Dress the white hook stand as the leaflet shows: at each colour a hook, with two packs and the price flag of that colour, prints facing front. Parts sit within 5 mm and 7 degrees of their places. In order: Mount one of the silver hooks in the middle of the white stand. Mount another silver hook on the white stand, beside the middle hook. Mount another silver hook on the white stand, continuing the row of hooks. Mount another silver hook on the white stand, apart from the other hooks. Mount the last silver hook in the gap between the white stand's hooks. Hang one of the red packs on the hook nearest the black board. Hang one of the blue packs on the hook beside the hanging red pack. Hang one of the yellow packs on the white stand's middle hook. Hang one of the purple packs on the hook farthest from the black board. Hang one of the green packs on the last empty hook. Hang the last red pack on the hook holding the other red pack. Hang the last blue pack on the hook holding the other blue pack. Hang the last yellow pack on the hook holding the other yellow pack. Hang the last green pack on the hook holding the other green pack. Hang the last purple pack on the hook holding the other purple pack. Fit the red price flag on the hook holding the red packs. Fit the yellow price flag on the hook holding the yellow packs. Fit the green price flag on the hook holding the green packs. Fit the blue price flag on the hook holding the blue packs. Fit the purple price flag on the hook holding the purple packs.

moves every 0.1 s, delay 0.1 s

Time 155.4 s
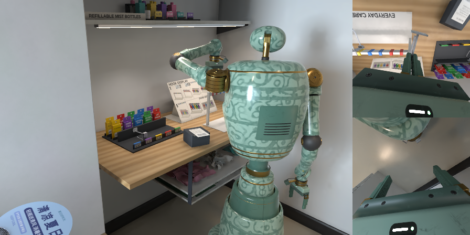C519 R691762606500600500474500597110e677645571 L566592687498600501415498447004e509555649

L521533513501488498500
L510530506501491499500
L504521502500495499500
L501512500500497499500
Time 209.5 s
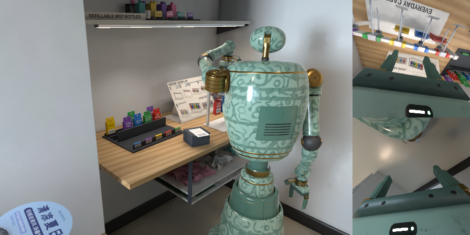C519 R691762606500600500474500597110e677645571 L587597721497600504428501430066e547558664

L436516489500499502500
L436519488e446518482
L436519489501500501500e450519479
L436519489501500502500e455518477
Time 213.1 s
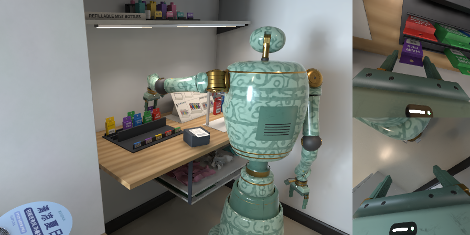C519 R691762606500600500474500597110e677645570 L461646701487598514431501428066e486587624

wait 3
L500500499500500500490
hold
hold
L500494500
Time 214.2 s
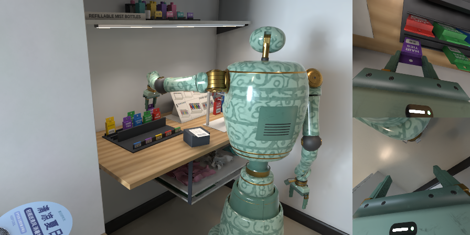C519 R691762606500600500474500597110e677645570 L461640701487598514431501428054e486585624

L510449497
L519451494
L527455491
L533464488
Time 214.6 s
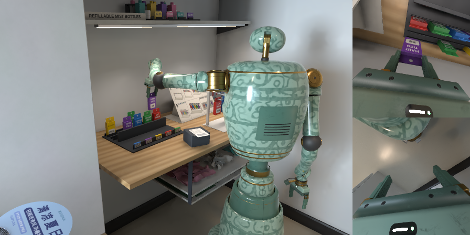C519 R691762606500600500474500597110e677645570 L465619700486598514431501428054e484578622

L535474487
L529484489499501499500
L520491492
L511496496
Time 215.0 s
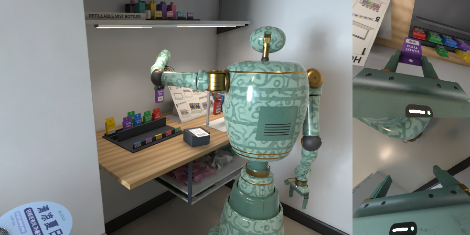C519 R691762606500600500474500597110e677645570 L478607695486598514430500428054e482573618

hold
hold
hold
B500498500
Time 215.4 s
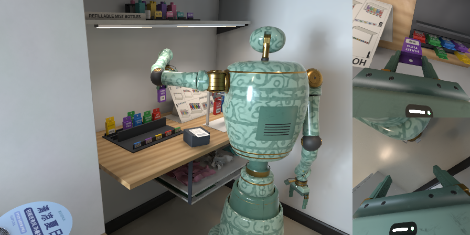C519 R691762606500600500474500597110e677645570 L481606694487598514430501429054e481573617

B502490500
B504479500
B505468501
B506458501
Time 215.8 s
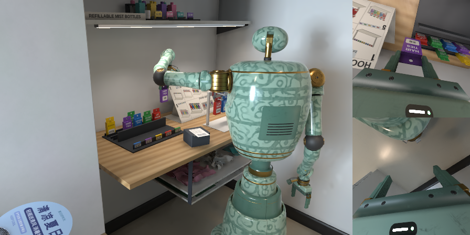C519 R697762608500600500474500597110e681645572 L486606696487598514430501429054e486573618

B508450501
B509443501
B510438501
B511435501
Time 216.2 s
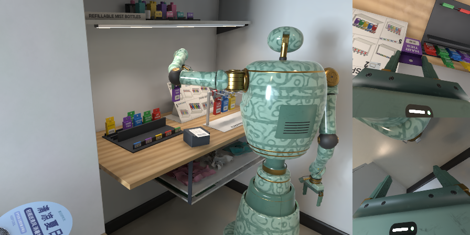C519 R719762613500600500474500596110e702645577 L508606701487598514430501428054e506573623

B511435501
B511436502
B510439502
B509444501
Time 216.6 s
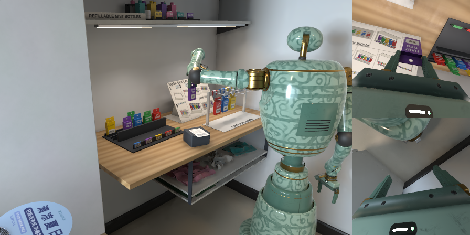C519 R743762620500600500473500596110e729645584 L532606706487598513430501428054e533573630

B508452500
B506461501
B505471501
B503482500
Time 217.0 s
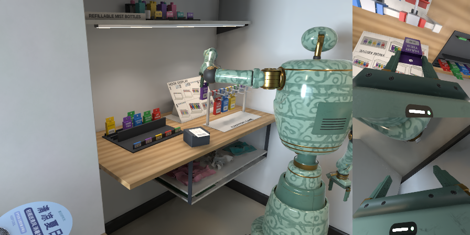C519 R765762626500600500473500596110e749645590 L554606712487598513431500428054e553573635

hold
hold
hold
hold
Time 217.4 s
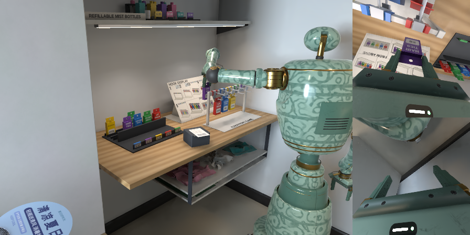C519 R768762627500600500473500596110e754645591 L557606713487598513431501428054e558573636

hold
hold
hold
hold
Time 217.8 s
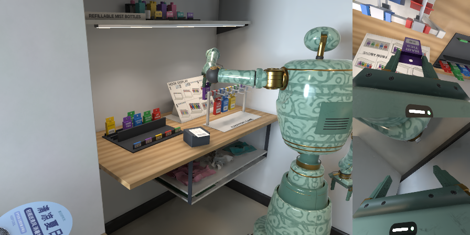C519 R768762627500600500473500596110e754645591 L557606713487598513431501428054e558573636

hold
L503494503
L507488507
L514478514
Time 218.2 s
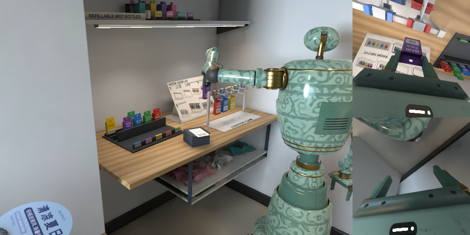C519 R767762627500600500473500596110e754645591 L557605713487598513431501428054e558573637

L520468521
L528459526500501500500
L536456527
L546460522
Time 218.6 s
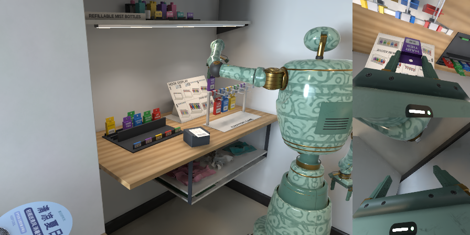C519 R767762627500600500473500596110e754645591 L567590723488598513430501429054e564566647

L553468516
L559479508500501500500
L563488501
L566495495
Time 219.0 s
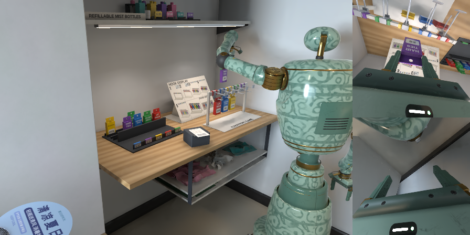C519 R767762627500600500473500596110e754645591 L591579728487598513430500429054e574555658

L567498492e519489515
L567500492499501499500
L567502493
L565508495500501499500
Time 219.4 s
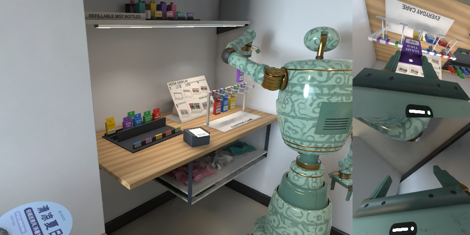C519 R767762627500600500473500596110e754645591 L619578725487598513429500430054e582549664

L562517498e530504522
L551532505500501499500
L538546512
L524556517500501499500
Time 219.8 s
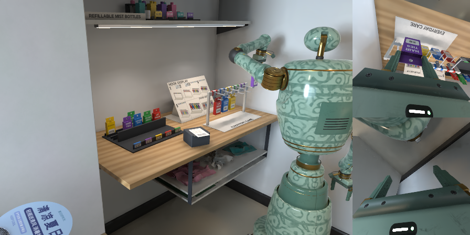C519 R768762627500600500473500596110e754645591 L643588726487598512428499430054e595550673

L513560518
L506557517e508544509
L502550515e506540505
L499537511501501500500
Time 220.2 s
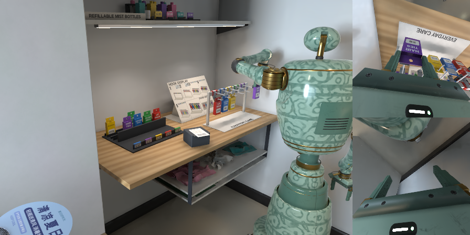C519 R767762627500600500473500596110e754645591 L649612733488599512428499431054e601566679

L497523506
L497511503
L498504501
hold
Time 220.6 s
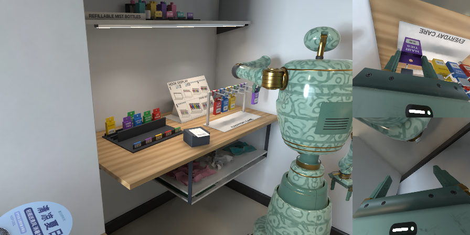C519 R767762627500600500473500596110e754645591 L648620736488598513427500431054e602574679

L500501500
hold
hold
hold
L498501502
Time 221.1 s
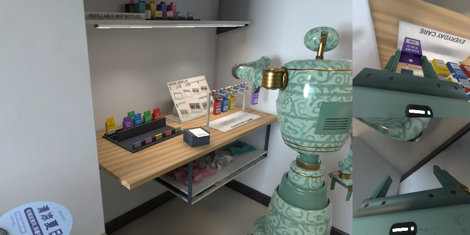C519 R767762627500600500473500596110e754645591 L648621736488598513427500431054e602575679

L496503504
L494506508
L492508512
L490509513501501500500
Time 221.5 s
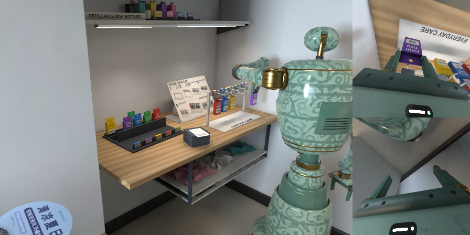C519 R767762627500600500473500596110e754645591 L646623739488598513428500431054e603576679

L490508512
L490506510
L490505510
L489504511
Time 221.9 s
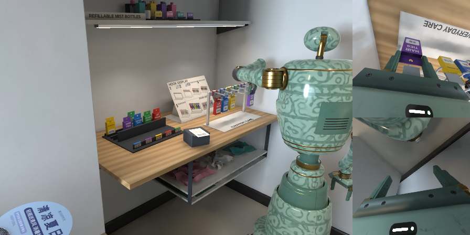C519 R767762627500600500473500596110e754645591 L642626744488598513427500432054e604579680

L489502511
L488500512
L487499513
L490500511
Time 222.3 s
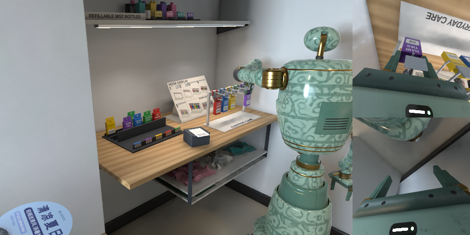C519 R767762627500600500473500596110e754645591 L637627749488598513427500432054e605579680

L493500507
L496500503
hold
hold
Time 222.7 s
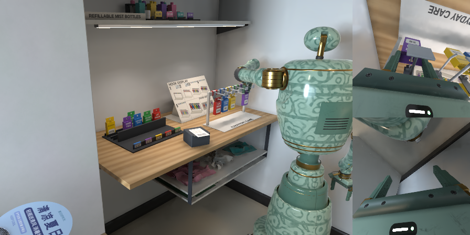C519 R767762627500600500473500596110e754645591 L634627752488598514427500432054e607579681

hold
L500500500500500500512
hold
hold
hold
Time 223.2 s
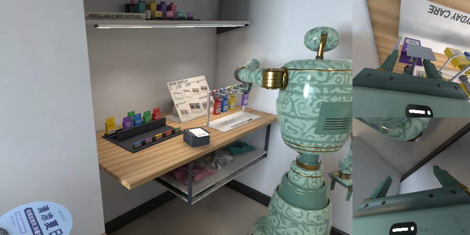C519 R767762627500600500473500596110e754645591 L634628752488598514427500432066e607579681

L500496499
L500490500
L500478500
L500466500
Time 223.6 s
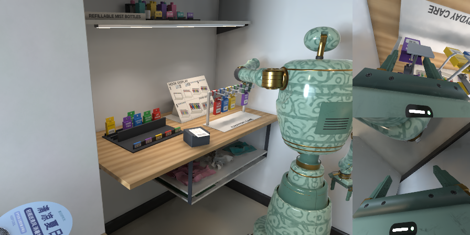C519 R767762627500600500473500596110e754645591 L634626752488598514427501432066e607578681

L499455499
L497448497500499500500
L489449494
L479457488
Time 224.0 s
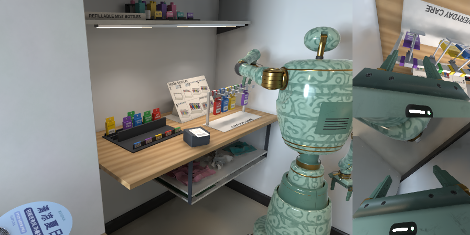C519 R767762627500600500473500596110e754645591 L634608751488598514427501431066e607569681

L468471481
L459486476499499500500
L453499473
L452507472
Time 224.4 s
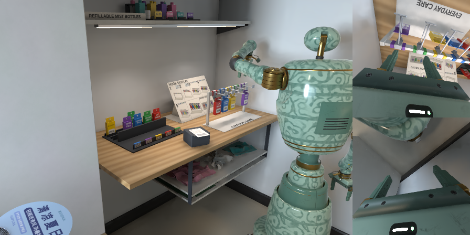C519 R767762627500600500473500596110e754645591 L621595744488598514428501431066e595562675

L453512472
L453513472499499500500e463514470
L453513472
L453514472
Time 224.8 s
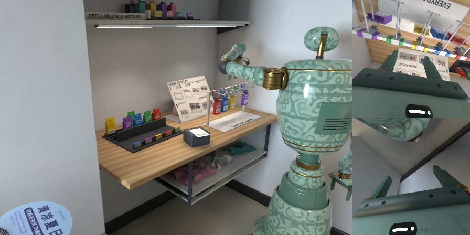C519 R767762627500600500473500596110e754645591 L601598733488598514428501430066e577566663

L452514472499499500500
L452513472
L453512473
L454512473
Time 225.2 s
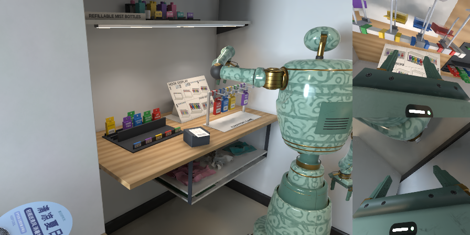C519 R767762627500600500473500596110e754645591 L580604721488598513429501430066e564571648

L454514473499499500500
L455517473
L459522476
L466528480
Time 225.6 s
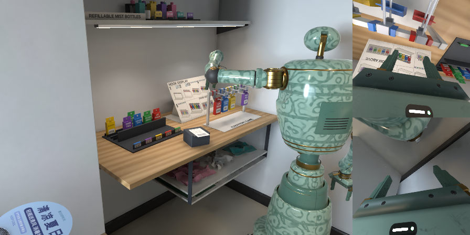C519 R767762627500600500473500596110e754645591 L560610710488598512430500429066e557574634

L477528486500499500500
L488523492
L496515497
hold
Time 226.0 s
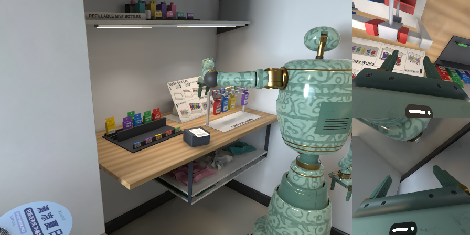C519 R767762627500600500473500596110e754645591 L550622704488598512430500428066e554576625

hold
hold
hold
hold
B500504500
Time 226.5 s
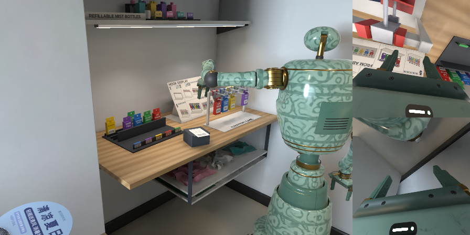C519 R767762627500600500473500596110e754645591 L549623704487598512430500428066e554576625

B499510500
B498517500
B498524500
B498531500
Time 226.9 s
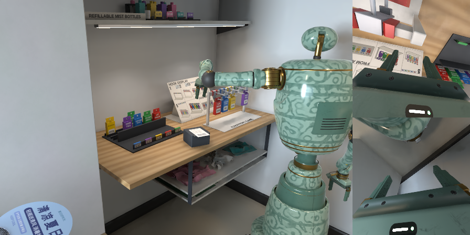C519 R762762626500600500473500596110e750645590 L544623703487598512430500428066e550576624

B497537500
B497541500
B497545499
B496547499
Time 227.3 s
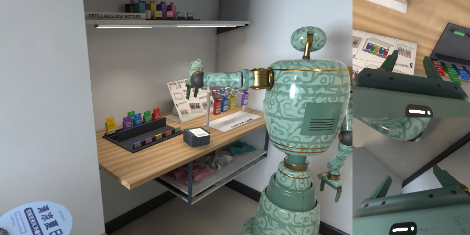C519 R746762623500600500473500596110e735645588 L528623700487598512430500428066e535576622

B496549500
B496549500
B496548500
B496546500
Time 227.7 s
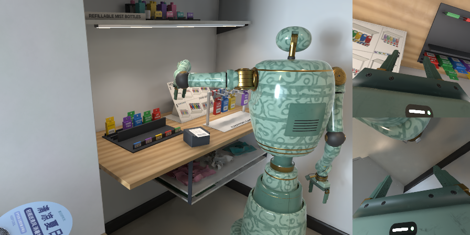C519 R726762619500600500473500596110e714645584 L508623697488598512430500429066e515576618

B497543500
B497538500
B497533500
L502499500 B498527500
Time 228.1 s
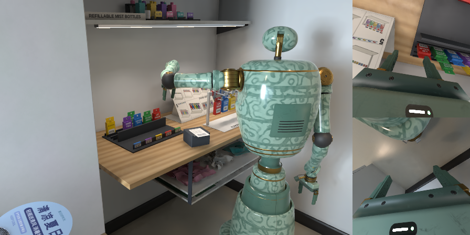C519 R710762616500600500473500596110e696645581 L492624694488598512430500429066e497576615

B499520500
B499512500
hold
hold
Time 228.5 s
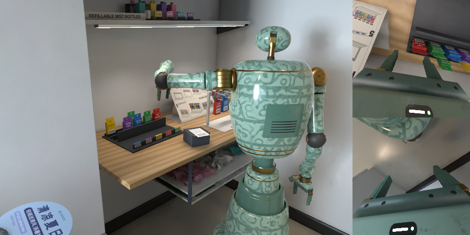C519 R701762615500600500473500596110e687645579 L483624692488598512430500429066e488577613

hold
hold
hold
hold
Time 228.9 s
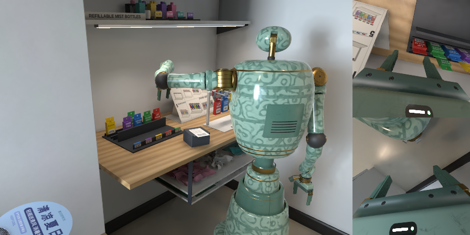C519 R701762615500600500473500596110e687645579 L483624692488598512430500429066e488577613

hold
L495501498
L489502495
L479504491
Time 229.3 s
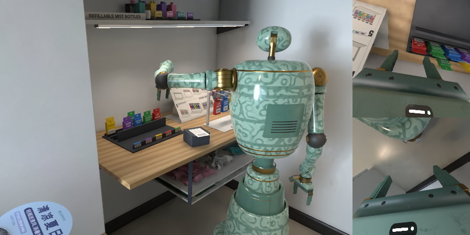C519 R701762615500600500473500596110e687645579 L482624692487598512430500428066e488577613

L470506488
L462508484
L457510482
L454510481
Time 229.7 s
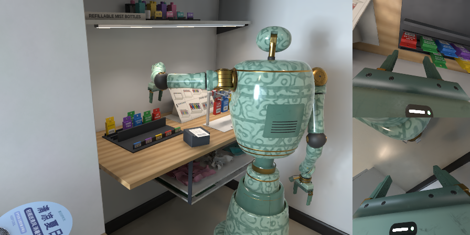C519 R701762615500600500473500596110e687645579 L471626687488598512430500429066e487576609

L454510481
L454509482
L455509482
L459509483500499501500
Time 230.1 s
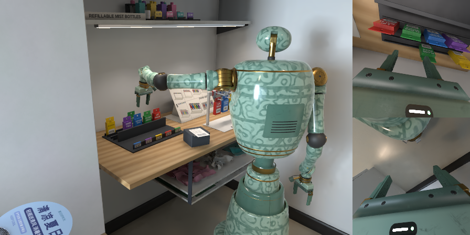C519 R701762615500600500473500596110e687645579 L451631680488599512430500429066e487577607

L463508485
L473505489
L483503494
L492501498
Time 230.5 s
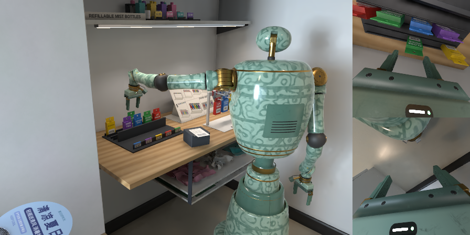C519 R701762615500600500473500596110e687645579 L434635673488599512431500428066e487578610

L497500499
hold
hold
hold
L500504500
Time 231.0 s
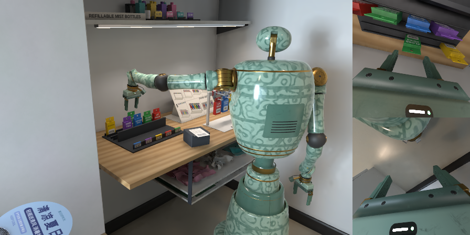C519 R701762615500600500473500596110e687645579 L433635672487598512431500428066e488579611

L499509500501500500500
L499516500
L500521499
L500520500
